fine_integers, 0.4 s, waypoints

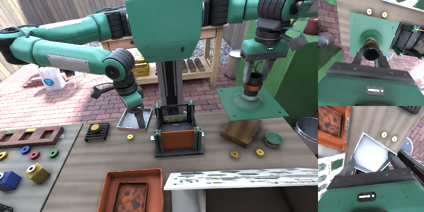R 511 -140 998, 0 0 -100, -86 -51 0, 101. L 461 275 1085, 0 0 -100, 0 -100 0, 44. Base. Camera 912 -6 1392, -75 -8 -65, 0 99 -12
51116,-13970,99771,-27247,15619,-42,10136,46096,27452,108468,31378,51,-50,4358,0,0,0

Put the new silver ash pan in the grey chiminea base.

48750,-4303,100154,-28249,13666,10,10508,46102,27521,108657,31367,51,-43,3360,5,-7,-3
